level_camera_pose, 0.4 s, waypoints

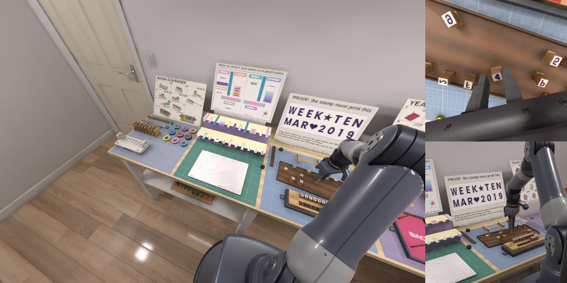R 542 642 361, 0 100 0, -99 0 -14, 24. Base. Camera 686, 0 72 69, 100 0 0
R635661340500600500401500486024 B500500500

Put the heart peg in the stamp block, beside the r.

R635665340500600501401500485000 B500501500
